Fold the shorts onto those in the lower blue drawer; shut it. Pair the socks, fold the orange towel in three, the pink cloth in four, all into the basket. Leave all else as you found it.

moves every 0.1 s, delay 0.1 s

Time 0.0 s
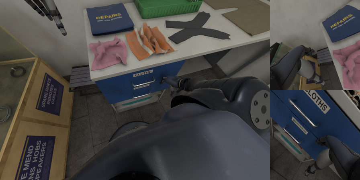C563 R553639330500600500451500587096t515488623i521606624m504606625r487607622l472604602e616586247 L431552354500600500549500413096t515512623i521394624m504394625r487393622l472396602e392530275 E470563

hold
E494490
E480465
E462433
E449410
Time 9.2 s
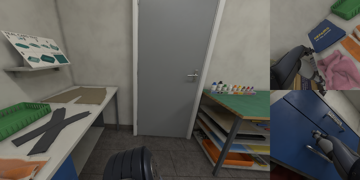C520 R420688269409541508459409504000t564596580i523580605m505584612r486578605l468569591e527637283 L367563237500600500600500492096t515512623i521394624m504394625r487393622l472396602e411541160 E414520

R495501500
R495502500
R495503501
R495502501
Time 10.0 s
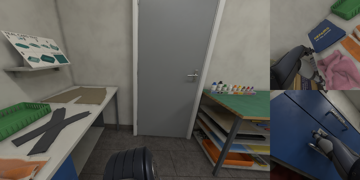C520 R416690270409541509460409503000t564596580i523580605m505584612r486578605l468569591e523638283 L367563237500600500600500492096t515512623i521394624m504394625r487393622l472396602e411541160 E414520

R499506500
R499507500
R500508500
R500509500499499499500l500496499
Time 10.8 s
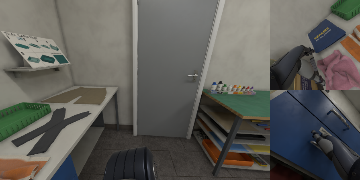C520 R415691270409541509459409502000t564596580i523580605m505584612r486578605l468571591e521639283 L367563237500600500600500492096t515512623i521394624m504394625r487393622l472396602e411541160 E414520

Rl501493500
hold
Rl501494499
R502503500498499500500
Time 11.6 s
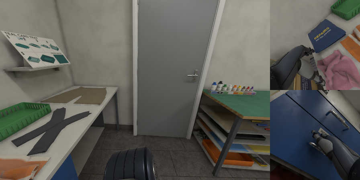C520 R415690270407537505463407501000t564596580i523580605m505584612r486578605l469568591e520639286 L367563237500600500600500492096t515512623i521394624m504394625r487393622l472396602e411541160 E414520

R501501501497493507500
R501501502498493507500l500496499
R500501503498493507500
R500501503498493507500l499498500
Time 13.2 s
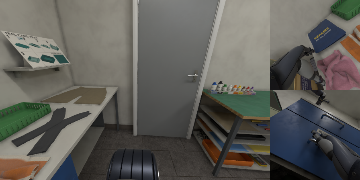C520 R413694270403517484483401499000t564596580i523580605m505584612r486578605l467570591e496641289 L367563237500600500600500492096t515512623i521394624m504394625r487393622l472396602e411541160 E414520

R501508500
R502508500
R502509499l501495500
R500500500500500500500
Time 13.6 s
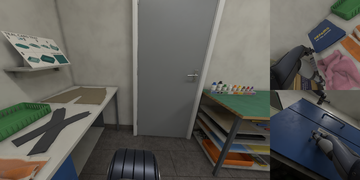C520 R411696271403517484484401497000t564596580i523580605m505584611r486578605l467576591e487641287 L367563237500600500600500492096t515512623i521394624m504394625r487393622l472396602e411541161 E414520

hold
Rl502491499
Rl502491499
Rl501491499
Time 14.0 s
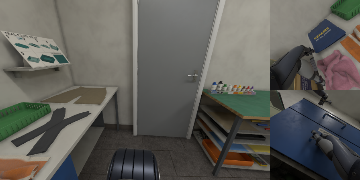C520 R412696271403518484483402495000t564596580i523580605m505582611r486578605l468571591e493641289 L367563237500600500600500492096t515512623i521394624m504394625r487393622l472396602e411541161 E414520

Rm500502501l501491499
Ri500487493m500501500r501486492l501496500
R502501500i499483489m500495496r501483488l501495496
R504501500t499500500i500495497m500494496r501496497
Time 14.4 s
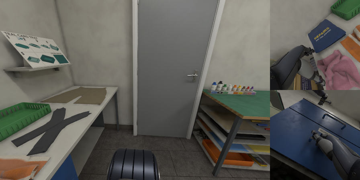C520 R412695270403518484483402495000t564596580i523572601m505582610r487569600l468569591e494641290 L367563237500600500600500492096t515512623i521394624m504394625r487393622l472396602e411541160 E414520

R507502499t498501499i500496497m500493496r500497497
R511502499t497501499i500495497m500494497r500496497l501496498
R513502499t496502499m500493496r500495496
R514502499t495502499i500495496m500493496r500496496l501496498
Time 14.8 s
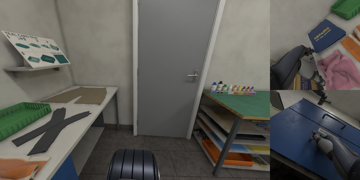C520 R414695270403518484482402496000t561597579i523568596m505571604r487561594l468566587e497642290 L367563237500600500600500492096t515512623i521394624m504394625r487393622l472396602e411541160 E414520

R514502500t495502499i500495496m500494495r500496496l501496498
R514502500m500496497
R514502499t497501499m500496497r501498497
R514502499i500496497m500496497r501498497
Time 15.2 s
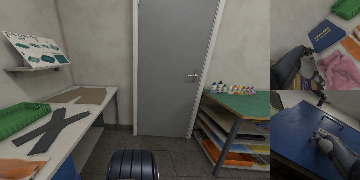C520 R417695270403518484482402497000t556599578i523566594m505565599r487558590l469564586e501642290 L367563237500600500600500492096t515512623i521394624m504394625r487393622l472396602e411541161 E414520

R514503500m500497497r500498497
R513502500m500497497r500498497
R513502500m500497497r500498497
R512503499m500497497
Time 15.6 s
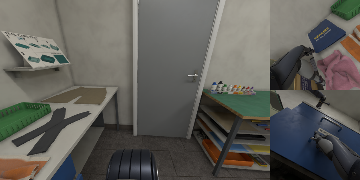C520 R420695270403518484482402497000t554600577i523566594m505561595r488556586l469563585e505641291 L367563237500600500600500492096t515512623i521394624m504394625r487393622l472396602e411541161 E414520

R510503499m500497497r500498497
R509502500m500498497
Rm500498497
Rm500498497r500499498
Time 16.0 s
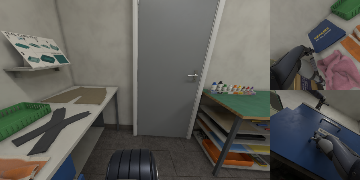C520 R422694269403518484482402497000t554600577i523565593m505558591r488554583l469563585e506641291 L367563237500600500600500492096t515512623i521394624m504394625r487393622l472396602e411541161 E414520

R506503500m500498497
Rr500499498
Rm500499498r500499498 E502501
Rm500499498 E517507
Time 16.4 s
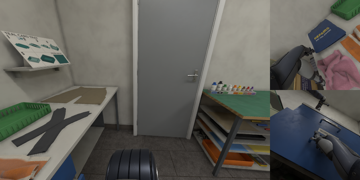C520 R422694270403518485482402497000t554600577i523565593m505556588r488554582l469563585e506641291 L367563237500600500600500492096t515512623i521394624m504394625r487393622l472396602e411541161 E414520

Rm500499498r500499498 E544518
Rm500499498 E577531
Rm500499498r500499498 E608543
Rm500499498 E631552
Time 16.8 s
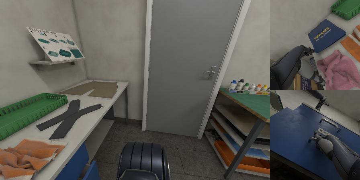C525 R432693286402518506482402500000t554600577i523565593m505555586r488554580l469563585e519640289 L371562266500600500596500471096t515512623i521394624m504394625r487393622l472396602e398540182 E426525

Rm500499498r500499498 E645558
Rm500499498 E648559
Rm500499498r500499498 E639556
Rm500499498 E620548
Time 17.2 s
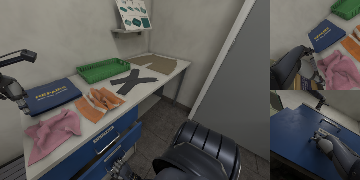C541 R483688320429518568486402512000t554600577i523565593m505554583r488554579l469563585e551635267 L424557344500600500554500416096t515512623i521394624m504394625r487393622l472396602e390535262 E467541

Rm500499498r500499498 E592537
Rm500499498 E557523
Rm500499498
Rm500499498r500499498
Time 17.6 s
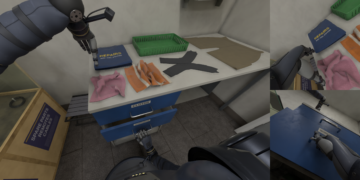C548 R510686323453518586491402515000t554600577i523565593m505554582r488555578l469563585e558633251 L461555364500600500526500403096t515512623i521394624m504394625r487393622l472396602e404533296 E484548

Rm500499498
Rm500499498
Rm500499498r500499498
Rm500499498
Rm500499498
hold
Ri500499499 B499500500
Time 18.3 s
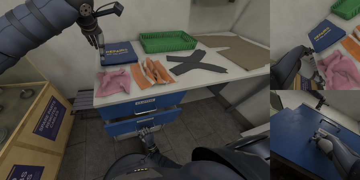C549 R512686323454518587491402516000t554600577i523564593m505554580r488555577l469562585e559633250 L463555365500600500524500403096t515512623i521394624m504394625r487393622l472396602e405533298 E486549

B498500500
Rr500500499 B497500500
Rm500500499 B497500500
B496500500
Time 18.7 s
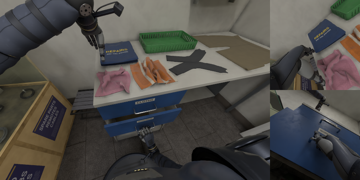C548 R512686323454518587491402516000t554600577i523565593m505555580r488555577l469562585e559633250 L463555365500600500524500403096t515512623i521394624m504394625r487393622l472396602e405533298 E486549

B495500500
B495500500
B494500500
B493500500
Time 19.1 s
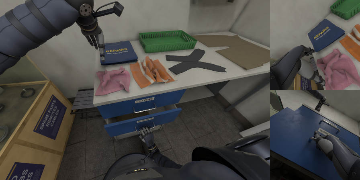C549 R512686323454518587491402516000t554600577i523565593m505555580r488556577l469562585e559633250 L463555365500600500524500403096t515512623i521394624m504394625r487393622l472396602e405533298 E486549

B492500500
B492500500
B491500500
B491500499
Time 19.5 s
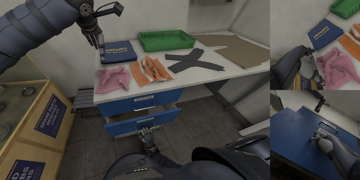C549 R512686323454518587491402516000t554600577i523565593m505555580r488556577l469562585e559633250 L463555365500600500524500403096t515512623i521394624m504394625r487393622l472396602e405533298 E486549

B490500499
B489500500
R503503495 B489500500
B488500500
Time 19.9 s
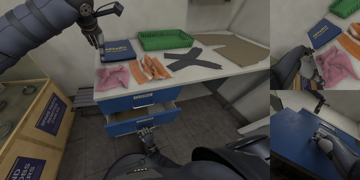C548 R511686323454518587491402516000t554600577i523565593m505555580r488556577l469562585e559633251 L463555365500600500524500403096t515512623i521394624m504394625r487393622l472396602e405533299 E486549

B488500500
B487500500
B487500500
B486500500
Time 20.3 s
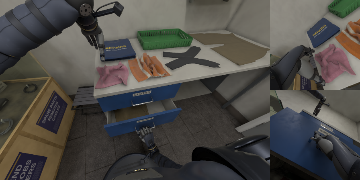C549 R511686323454518587491402516000t554600577i523565593m505555580r488556577l469562585e559633250 L463555365500600500524500403096t515512623i521394624m504394625r487393622l472396602e405533298 E486549

B486500500
B485500500
B485500499
B484500499
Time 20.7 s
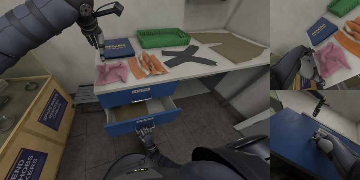C549 R511686323454518587491402516000t554600577i523565593m505555580r488556577l469562585e559633250 L463555365500600500524500403096t515512623i521394624m504394625r487393622l472396602e405533298 E486549

B484500500
B484500500
B484500500
B484500500
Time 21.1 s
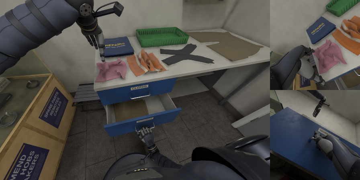C549 R511686323454518587491402516000t554600577i523565593m505555580r488556577l469562585e559633250 L463555365500600500524500403096t515512623i521394624m504394625r487393622l472396602e405533298 E486549

B483500500
B483500500
B483500499
B483500499
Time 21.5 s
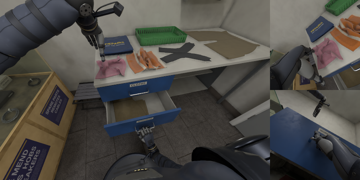C548 R511686323454518587491402516000t554600577i523565593m505555580r488556577l469562585e559633250 L463555365500600500524500403096t515512623i521394624m504394625r487393622l472396602e405533298 E486549

B483500500
B483500500
B483500500
B483500500
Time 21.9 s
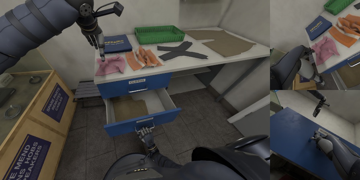C549 R511686323454518587491402516000t554600577i523565593m505555580r488556577l469562585e559633250 L463555365500600500524500403096t515512623i521394624m504394625r487393622l472396602e405533298 E486549

B483500500
B483500500
B483500499
B483500499
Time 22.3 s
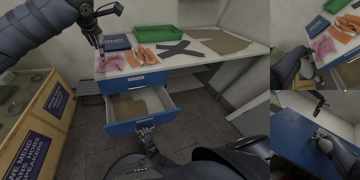C549 R511686323454518587490402516000t554600577i523565593m505555580r488556577l469562585e558633251 L463555365500600500524500403096t515512623i521394624m504394625r487393622l472396602e405533299 E486549

B484500500
B484500500
B484500500
B485500500
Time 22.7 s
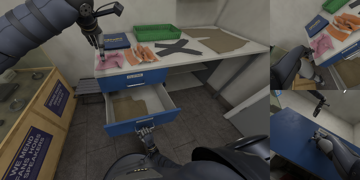C548 R511686323454518587490402516000t554600577i523565593m505555580r488556577l469562585e558633251 L463555365500600500524500403096t515512623i521394624m504394625r487393622l472396602e405533299 E486549

B485500500
B485500500
B485500500
B486500500
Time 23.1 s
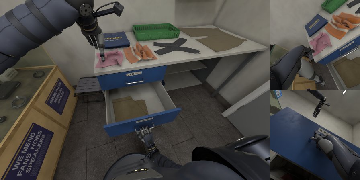C549 R511686323454518587490402516000t554600577i523565593m505555580r488556577l469562585e559633250 L463555365500600500524500403096t515512623i521394624m504394625r487393622l472396602e405533298 E486549

B487500499
B487500499
B487500500
B488500500
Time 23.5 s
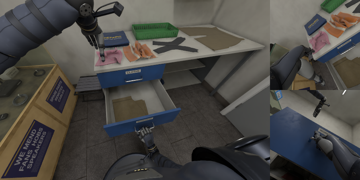C548 R511686323454518587490402516000t554600577i523565593m505555580r488556577l469562585e558633251 L463555365500600500524500403096t515512623i521394624m504394625r487393622l472396602e405533299 E486549

B489500500
B489500500
B489500500
B490500500
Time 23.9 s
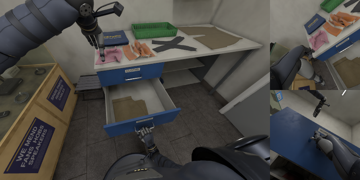C549 R511686323455518587490402516000t554600577i523565593m505555580r488556577l469562585e559633250 L463555365500600500524500403096t515512623i521394624m504394625r487393622l472396602e405533298 E486549

B491500500
B492500500
B492500500
B493500500
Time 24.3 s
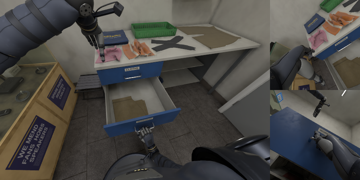C549 R511686323455518587490402516000t554600577i523565593m505555580r488556577l469562585e559633250 L463555365500600500524500403096t515512623i521394624m504394625r487393622l472396602e405533298 E486549

B494500499
B494500499
B495500500
B496500500
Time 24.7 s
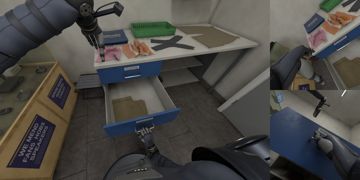C548 R511686323455518587490402515000t554600577i523565593m505555580r488556577l469562585e558633250 L463555365500600500524500403096t515512623i521394624m504394625r487393622l472396602e405533299 E486549

B496500500
hold
B498500500
hold
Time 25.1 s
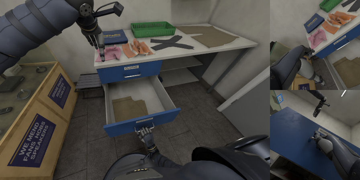C549 R511686322455518587490402515000t554600577i523565593m505555580r488556577l469562585e558633250 L463555365500600500524500403096t515512623i521394624m504394625r487393622l472396602e405533298 E486549

hold
hold
hold
R500500500500500500500
B498500500
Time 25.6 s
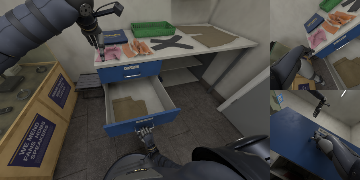C549 R511686323455519587490402516000t554600577i523565593m505555580r488556577l469562585e559633249 L463555365500600500524500403096t515512623i521394624m504394625r487393622l472396602e405533298 E486549

B495500500
B492500500
B490500501
B488500501
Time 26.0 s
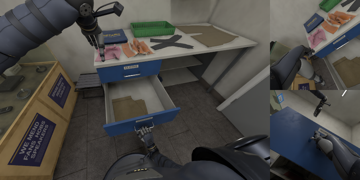C549 R510686323455519587490402516000t554600577i523564592m505555580r488555576l469562585e559633249 L463555364500600500524500403096t515512623i521394624m504394625r487393622l472396602e405533297 E486549

B487500500
B486500500
B485500500
Rt501500501 B485500500
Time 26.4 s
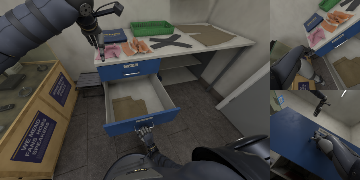C549 R510686323454519587490402516000t554600577i523564593m505555580r488555576l469562585e559633249 L463555364500600500524500403096t515512623i521394624m504394625r487393622l472396602e405533298 E486549

B486500500
B488500500
R502501496 B489500500
B490500500
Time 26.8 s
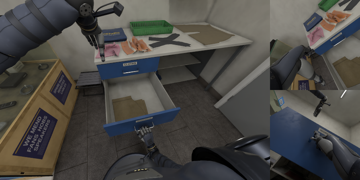C549 R510686323454519587490402516000t555600578i523564593m505555580r488555576l469562585e559633250 L463555364500600500524500403096t515512623i521394624m504394625r487393622l472396602e405533298 E486549

B492500500
B495500500
hold
hold
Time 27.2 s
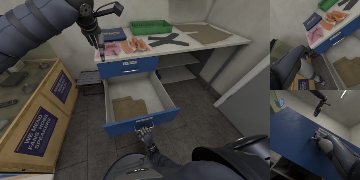C549 R510686323454519587490402516000t555600578i523564592m505555580r488555576l469562585e559633250 L463555365500600500524500403096t515512623i521394624m504394625r487393622l472396602e405533298 E486549

R500499501500500500500
R500498501t502499500i500502502m500502505r500501505l500501501
Rt506498501i500507508m500509519r500508519l499504504
Rt508496501i500510509m500523527r500517526l499506505
